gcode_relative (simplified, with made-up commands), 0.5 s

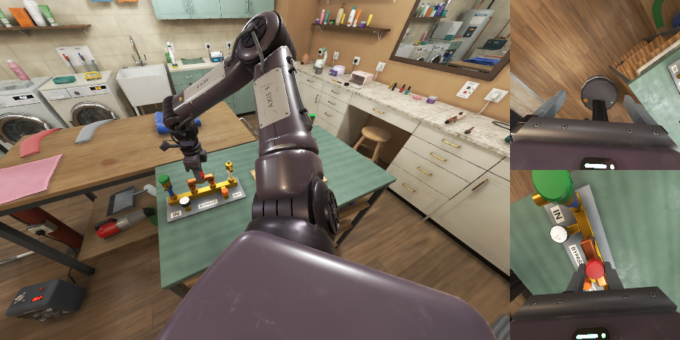R 449 -454 131, 1 0 -100, 46 -89 1, 35. L 466 102 335, 0 0 -100, 0 -100 0, 110. Base. Head -70 44. Camera 78 -76 616, 24 -68 -69, -94 -34 0

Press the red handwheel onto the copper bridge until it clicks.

T1 G91 G1 X1.4 Y-1.2 Z20.4 A0.0 B0.0 C0.0 S0.0
T2 G91 G1 X2.4 Y-1.8 Z-0.8
